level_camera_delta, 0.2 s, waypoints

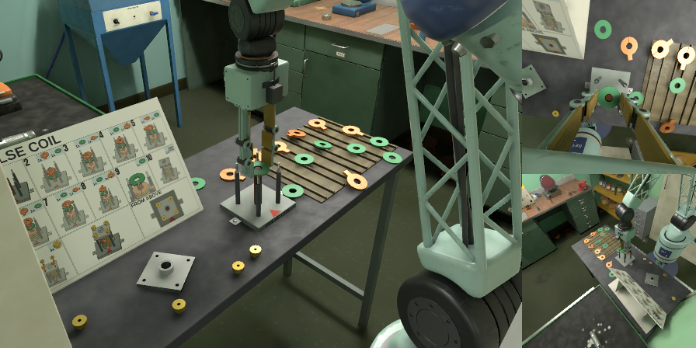R -7 557 892, 0 100 0, 69 0 72, 56. Base. Camera 693, 0 55 83, 100 0 0

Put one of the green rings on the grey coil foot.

R500549500501500501490 B500500500
